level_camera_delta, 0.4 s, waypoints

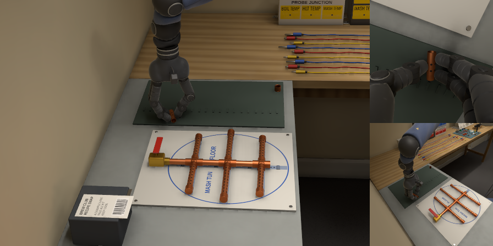R -80 884 1525, 0 100 0, -99 0 -15, 10, tips 0 -17 176, 15 15 178, -15 16 178. Base. Camera 913, -3 52 85, 100 5 0

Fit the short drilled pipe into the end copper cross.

R498501487500434500497t500502500i500499500m500499499 B500500500
